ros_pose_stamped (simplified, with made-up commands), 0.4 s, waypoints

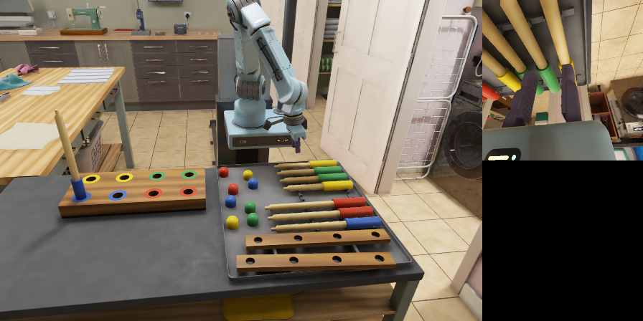R 468 100 967, 0 15 -99, -100 -1 0, 31. Base. Camera 1456 -220 1478, -86 11 -49, 12 99 1
pose: {position: {x: 0.4683, y: 0.0997, z: 0.9671}, orientation: {x: -0.709, y: 0.702, z: 0.053, w: 0.052}}
gripper: {position: 0.0307}
base: {forward: 0.0000, left: 0.0000, turn_left: 0.000}

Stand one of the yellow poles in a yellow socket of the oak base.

pose: {position: {x: 0.4579, y: 0.1489, z: 0.9387}, orientation: {x: -0.705, y: 0.698, z: 0.092, w: 0.093}}
base: {forward: -0.0002, left: 0.0000, turn_left: 0.000}
